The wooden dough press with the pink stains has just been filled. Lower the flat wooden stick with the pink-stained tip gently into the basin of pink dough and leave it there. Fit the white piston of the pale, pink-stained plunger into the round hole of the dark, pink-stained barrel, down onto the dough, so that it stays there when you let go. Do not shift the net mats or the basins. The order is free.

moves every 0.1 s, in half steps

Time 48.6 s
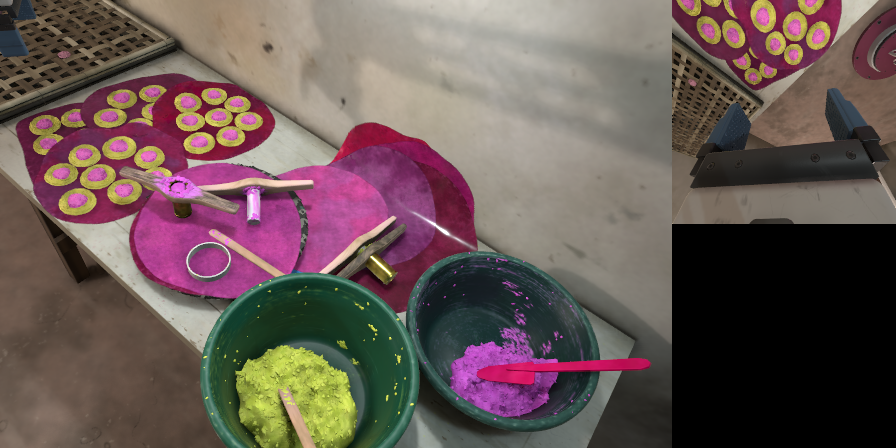C550 R380633452504600506521505402094e361512310

R500500500500500500497
R512506492499502498500
R533512481498506495491
R557522470498512490500
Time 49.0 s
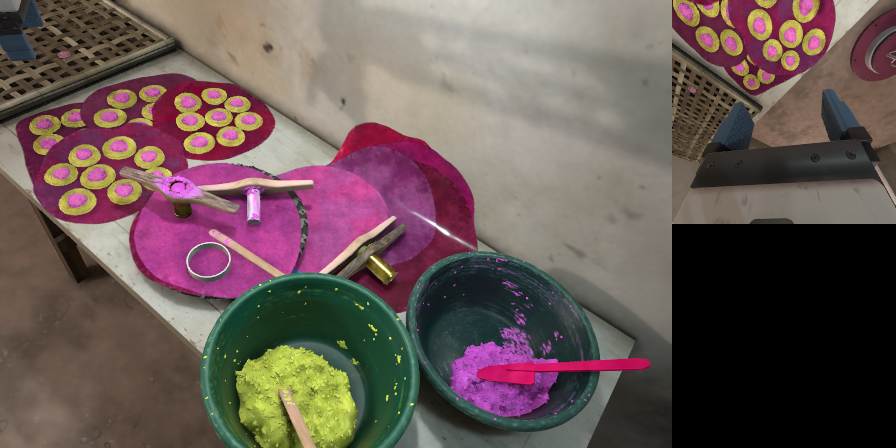C550 R384634449506600504518503402085e362512310

R576528459498516486495
R588532451497518484500
R589532450495520485494
R589534450495520485500
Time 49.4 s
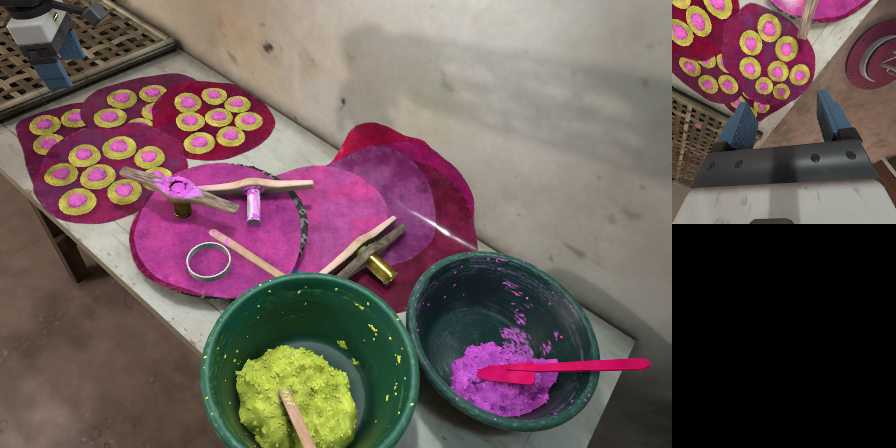C550 R403641439517598500504499400074e366512307

R588534451495518485495
R589534450495518485500
R589532450497520484494
R589532450497520484500
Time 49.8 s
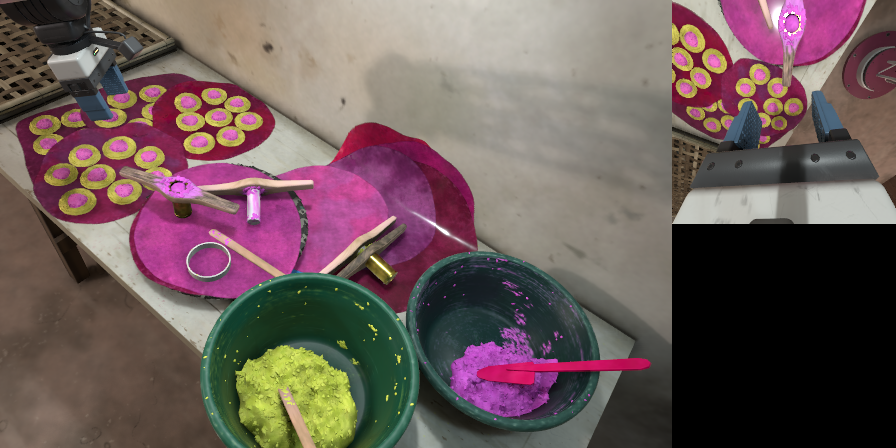C550 R422649428528596494490497401063e371513306

R589534449494520483494
R589534449494518483500
R589532450495518485495
R589532450497520484500
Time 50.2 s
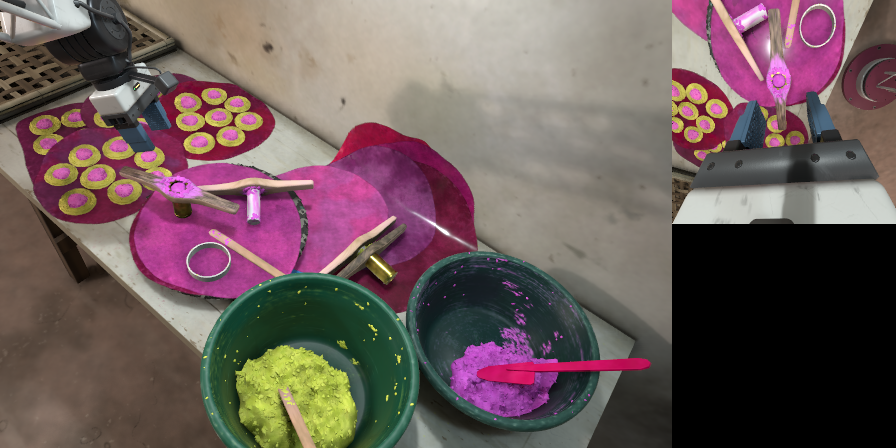C550 R441656417537592486476495403052e377515307

R587532449496520482494
R587532449494518483500
R589532449495518485494
R588536451495518485500
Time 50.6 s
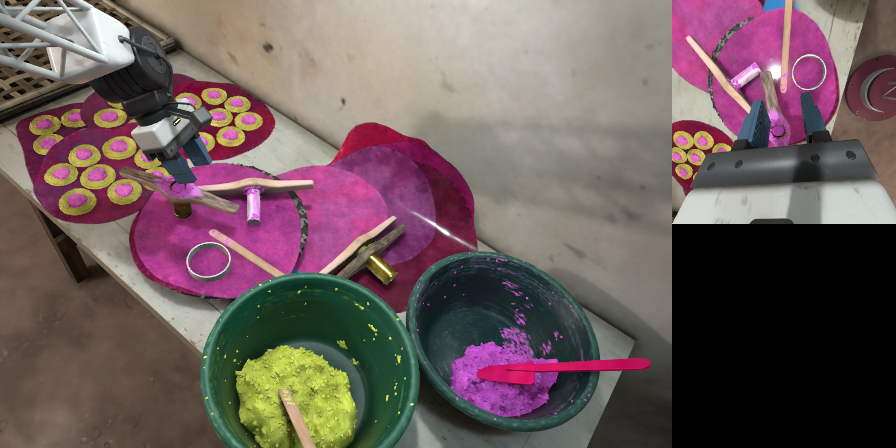C550 R460663405545586478462496408040e384518309

R586536452495518485500
R584540453496516486500
R582544454497514488500
R582548454497512488500
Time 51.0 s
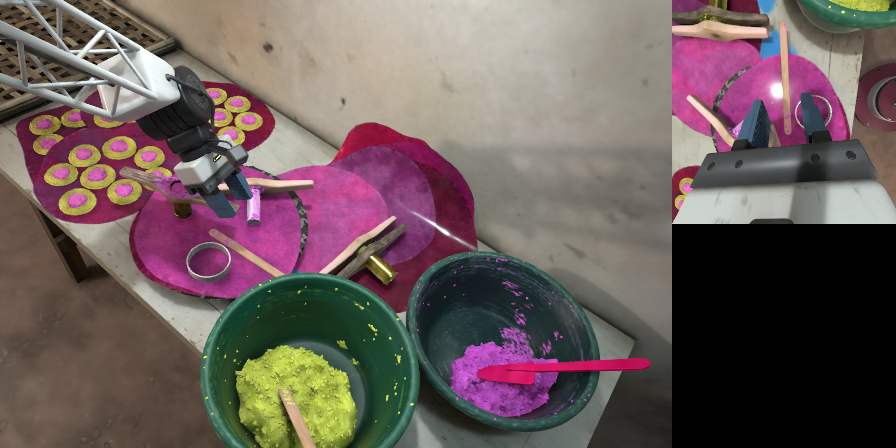C550 R478672395550581470451497413040e393523312

R580550455497512488500
R573548458498510490500
R563542465498508492500
R549532473499506494500
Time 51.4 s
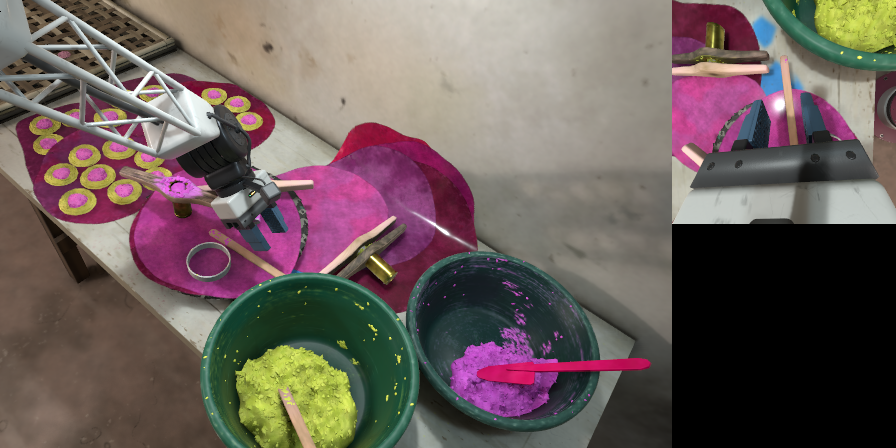C550 R493681386552578465445499417040e403529316

R535526480498504496500
R520514486499502498500
R508506494499502498500
hold
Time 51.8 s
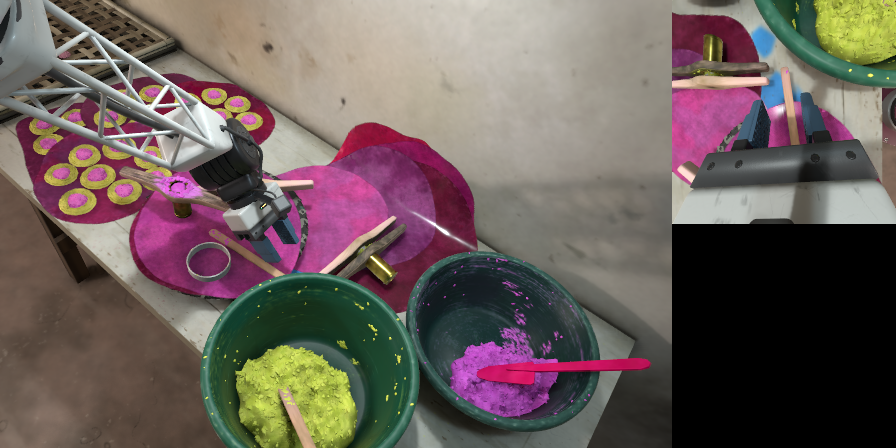C550 R497684384553576463443500418040e407531317

hold
hold
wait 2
R505516496
R509532491
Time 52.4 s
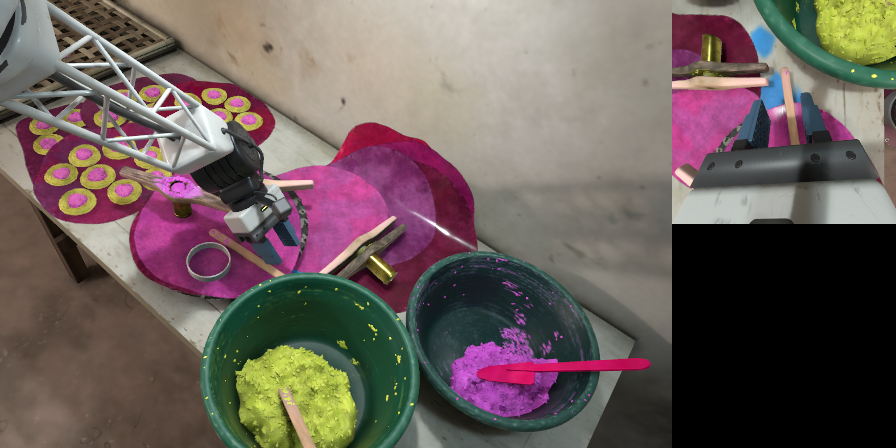C550 R497686383553576463443500418040e408532317

R514548487
R517554488503500501500
R511552491
R505542496
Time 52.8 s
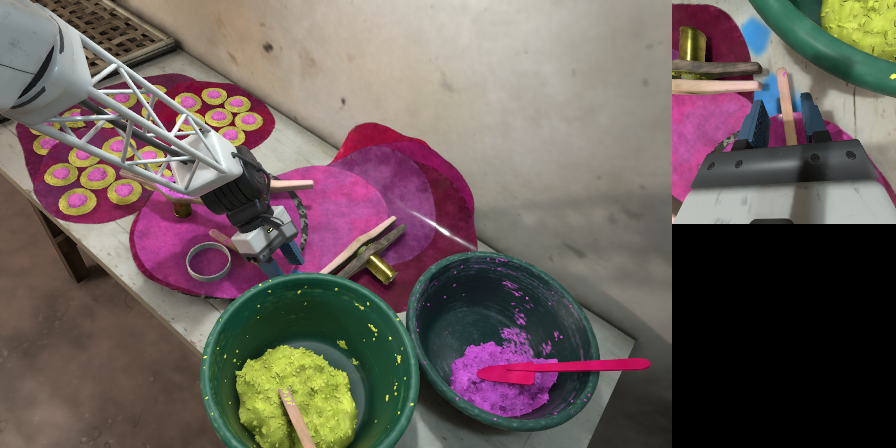C550 R500697381552577464443500418040e413537320

R500530500
R498518501
R498508501
R500504500
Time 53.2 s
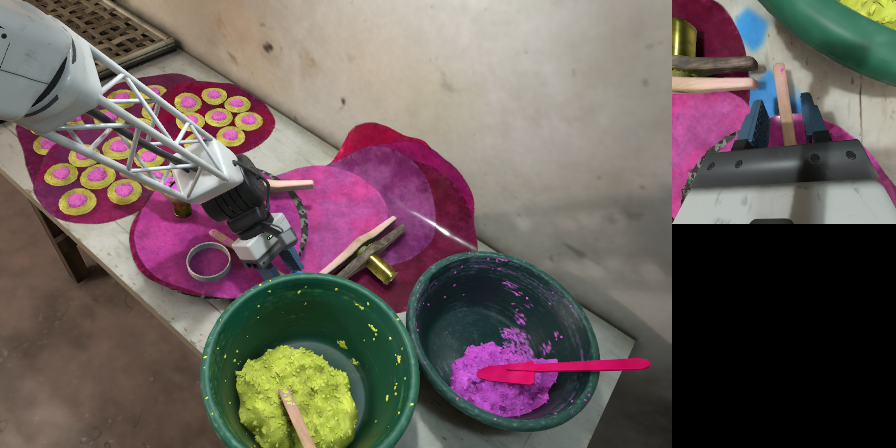C550 R500701381553577464443500418040e414539323

hold
R500500500500500500493
hold
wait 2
R500500500500500500493
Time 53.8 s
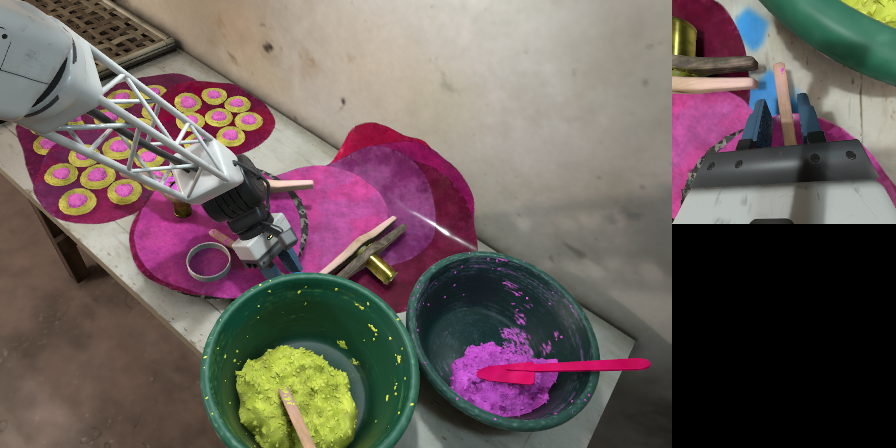C550 R500701381553577464443500418033e414539323

hold
R500500500500500500493
hold
R500500500500500500493
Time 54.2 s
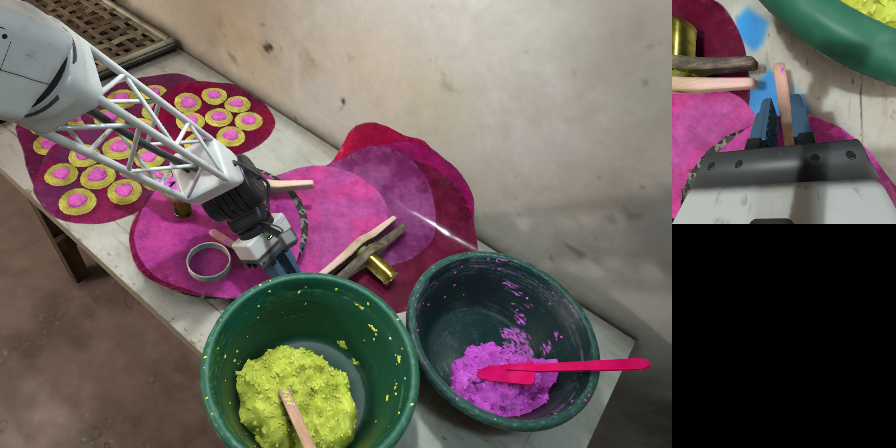C550 R500701381553577464443500418019e414539323

hold
R500500500500500500494
hold
R500500500500500500494
R500500500500500500504
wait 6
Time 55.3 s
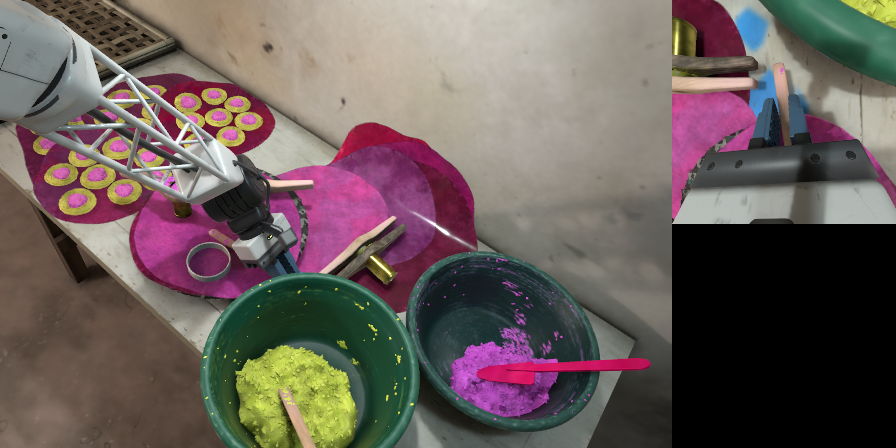C550 R500701381553577464443500418014e414539323

R500476500500498500500
R501448502500496500500
R505422506500486500500
R509406511500478500500
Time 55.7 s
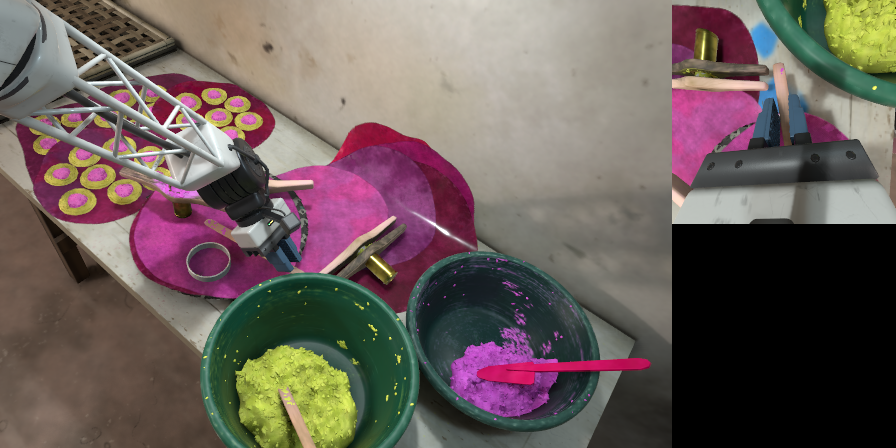C550 R500688382555577468449500414014e410534318

R516396510500480500500
R523400503499482498500
R546416494500482496500
R571434487499482494500
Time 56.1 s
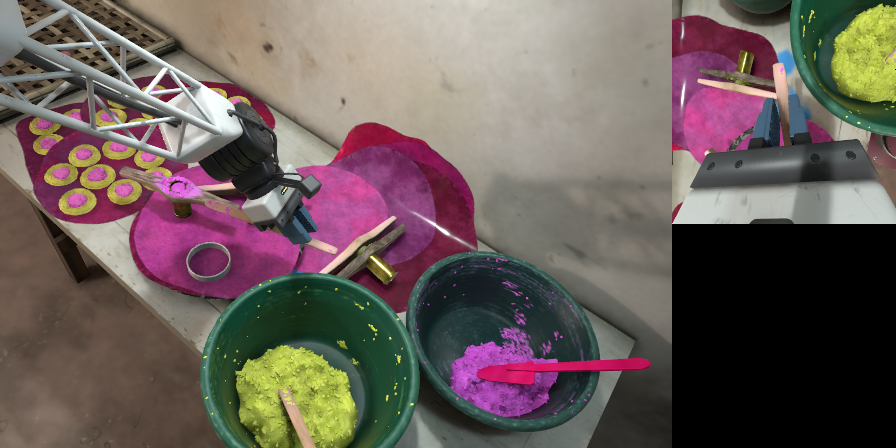C550 R508668382561576476462501407014e404524307

R590454481498482490500
R598468479499482487500
R601476476499482489500
R601478476499482489500
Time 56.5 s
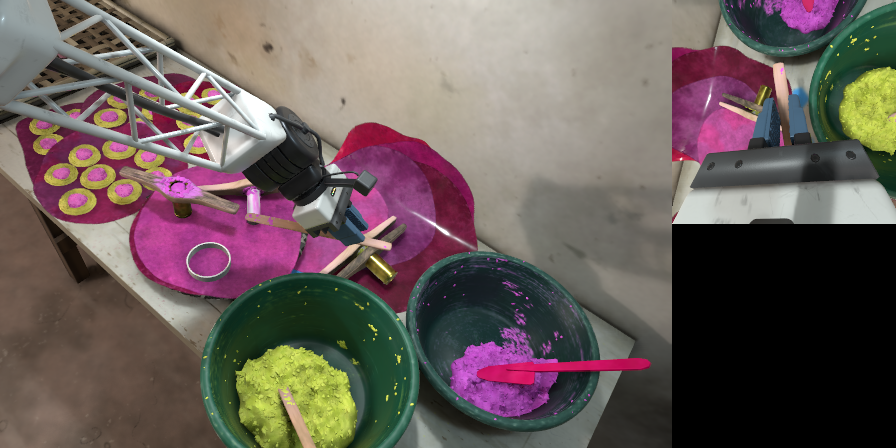C550 R529661377569571484475502403014e410524302

R602478478499480487500
R602480478499480487500
R602482478499482489500
R603486475499482489500
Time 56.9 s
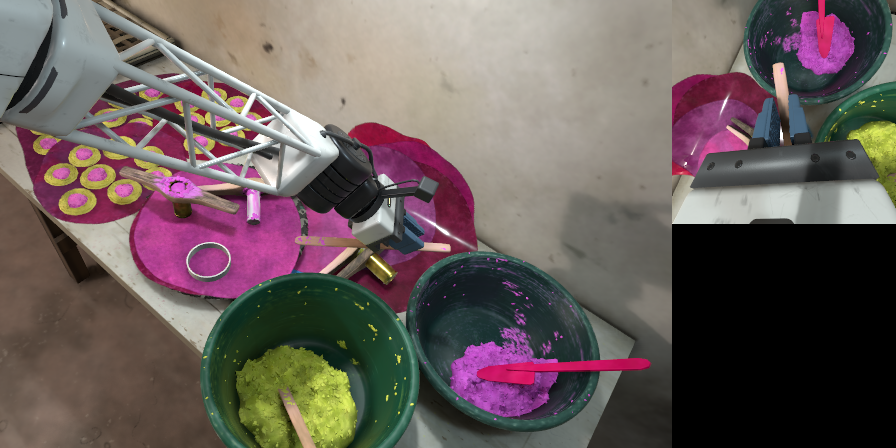C550 R551657372576565493489503401014e418526298

R603492475499484489500
R603498475499484489500
R604500477499484489500
R604498477499484489500
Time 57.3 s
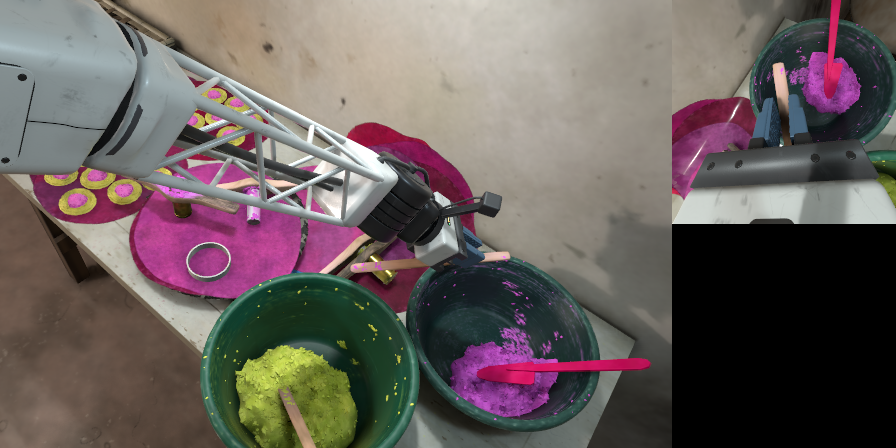C550 R574656367581559502501502400014e428531296

R603500475500484491500
R602500478500484491500
R604502477499484489500
R601510476499484489500
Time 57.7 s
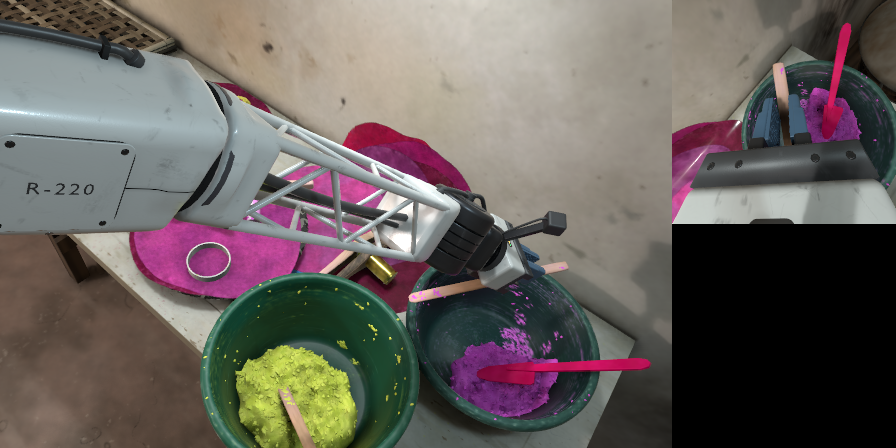C550 R596656361584554511513501401014e440539293

R585534479498486492500
R566562485500490496500
R542578490501496497500
R520574495
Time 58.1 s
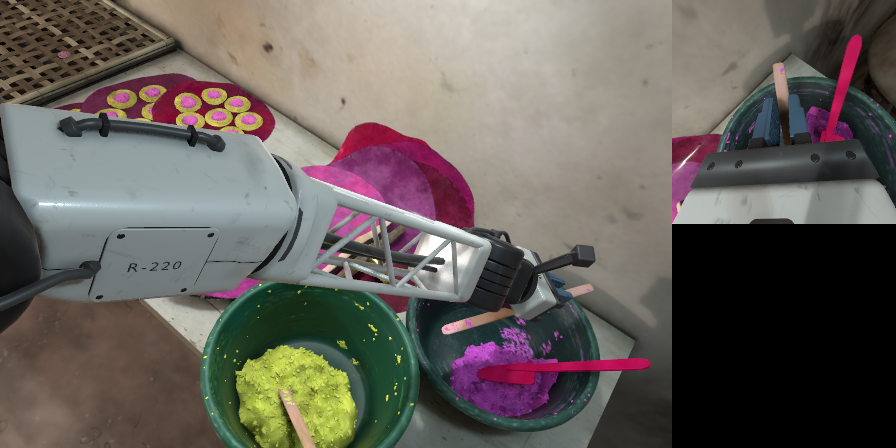C550 R608668358584551516519500402014e450553292

R508560498
R506544499
R503522501
R500508500
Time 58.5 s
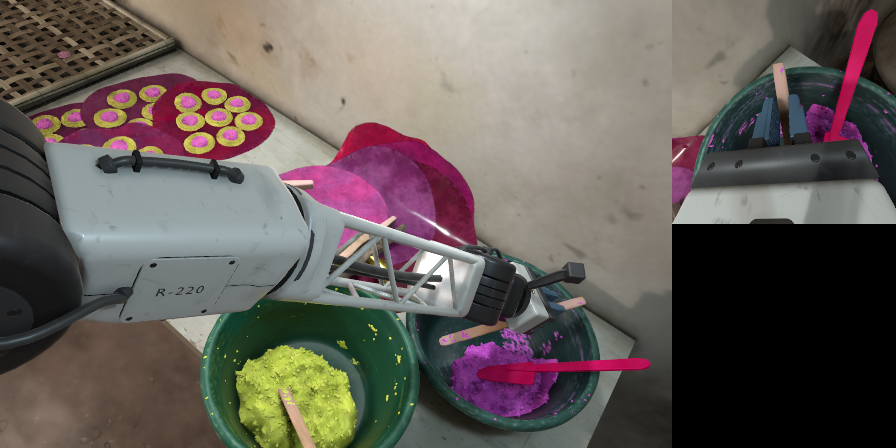C550 R609676358585551516518500402014e452560293

hold
hold
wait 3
R500512500
R500526500
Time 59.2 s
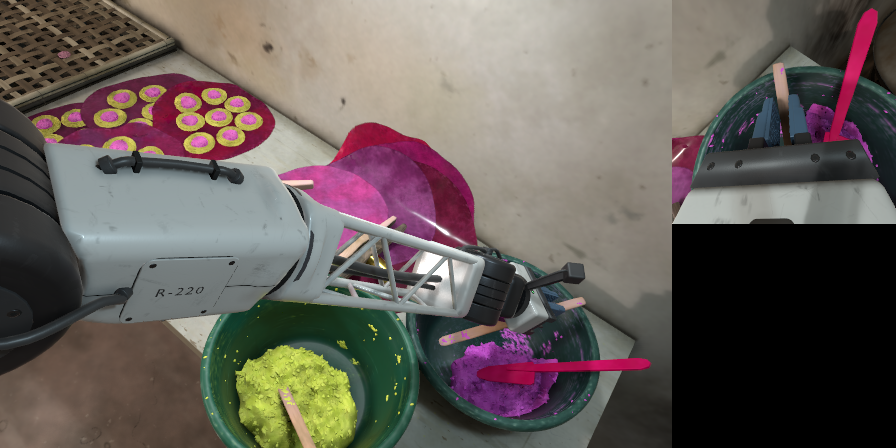C550 R609677358585551516518500402014e453560293

R500540500
R501546502e512526508
R499544503
R498538501
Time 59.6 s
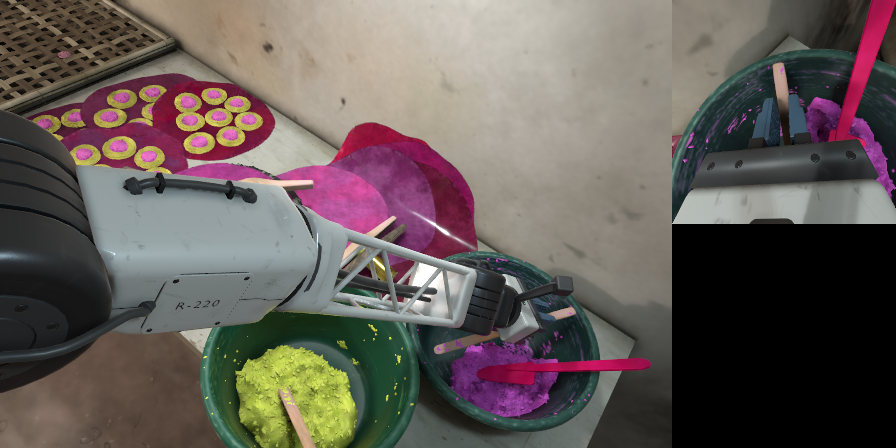C550 R609686358585551516518500402014e455566295

R500530500
R500528500
R500522500
R500516500
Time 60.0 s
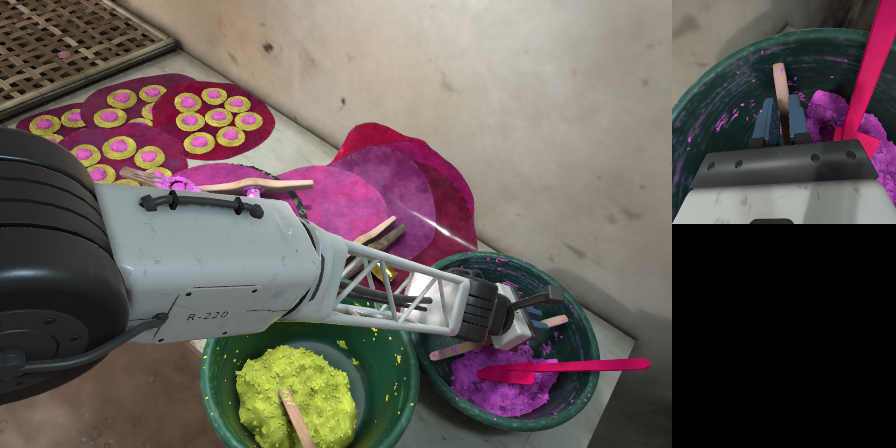C550 R609692358585551516518500402014e456570295

R500506500
R500504500500500500519
R500502500
hold
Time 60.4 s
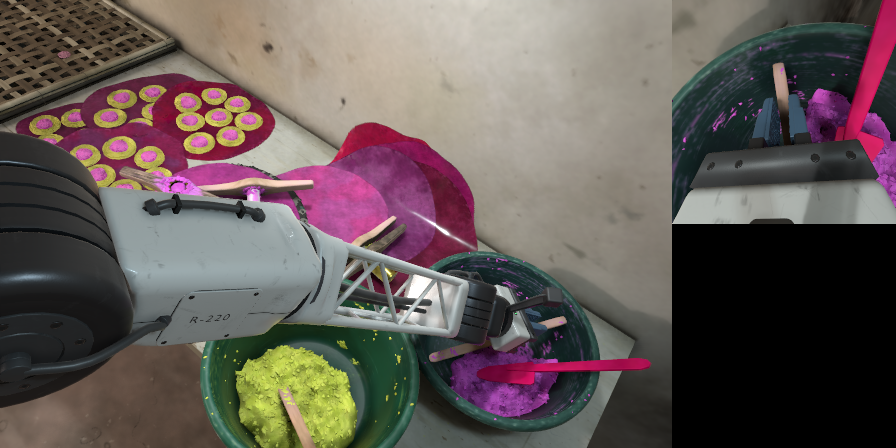C550 R609693358585551516518500402017e457571296

hold
hold
hold
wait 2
R500474500
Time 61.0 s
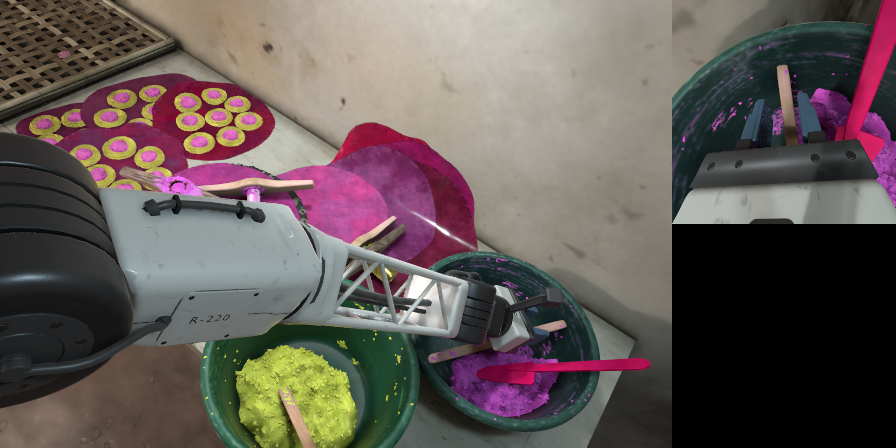C550 R609693358585551516518500402033e457571296

R498446501500500500504
R492420506500500504500
R480412509498500510508
R463410519498500510500
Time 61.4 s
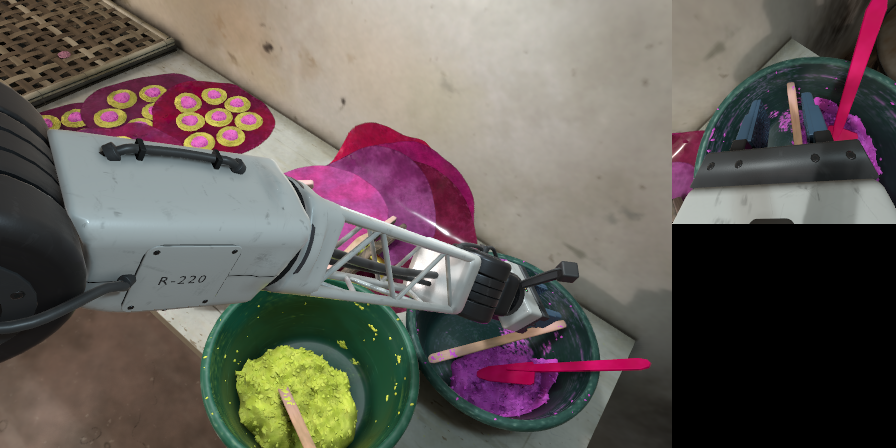C550 R606675360583554516518500402041e453558295

R443426528497498512500
R423454539497498512500
R411476545497498508500
R402492551499496507500
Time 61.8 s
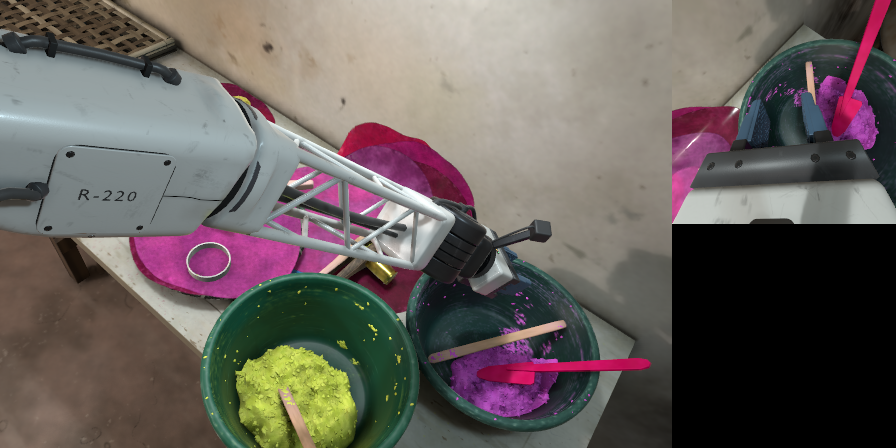C550 R589667368578560516520500402041e444543297

R403494548499496507500
R403496548
R403496548498498505500
R404496550499496507500
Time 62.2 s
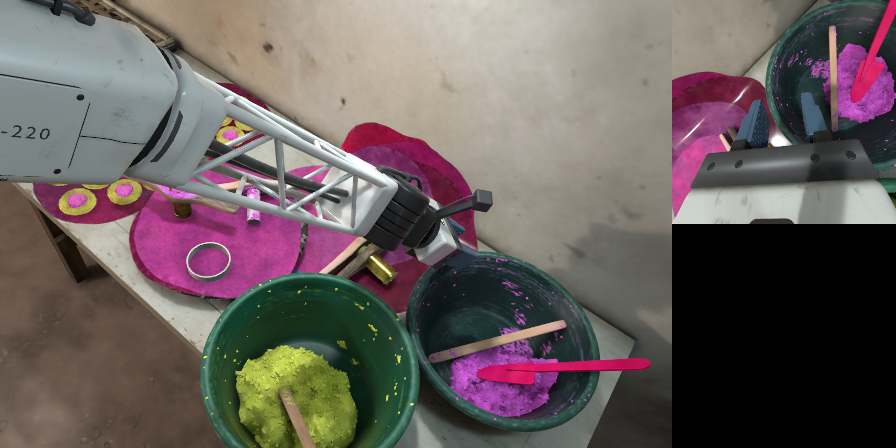C550 R568666379576563517522500403041e433536300

R404494550499496507500
R404494550498496505500
R403496548498498505500
R403498548501498506500
